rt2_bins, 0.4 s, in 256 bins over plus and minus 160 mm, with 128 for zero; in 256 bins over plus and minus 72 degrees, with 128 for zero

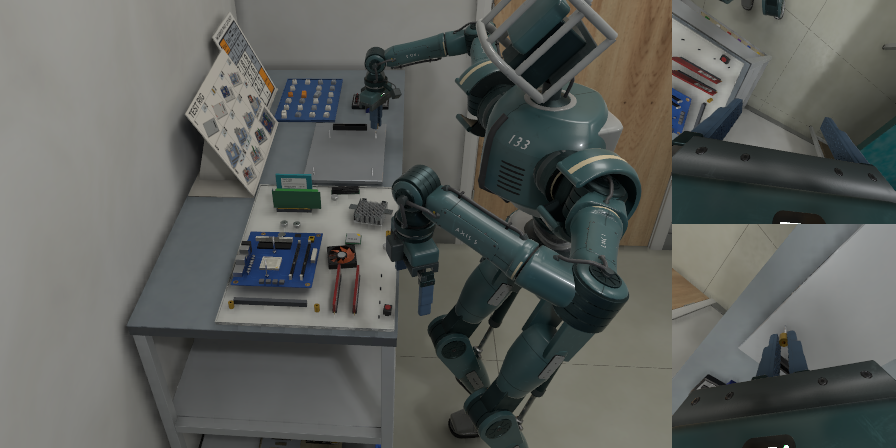R 198 -643 919, 0 -1 -100, 77 63 -1, 12. L 413 262 1115, 0 0 -100, 0 100 0, 110. Base. Camera 724 1053 1916, -17 -77 -62, -97 25 -4

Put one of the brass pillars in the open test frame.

0 129 129 123 129 128 127 255 128 128 128 128 128 128 0 128 128 128
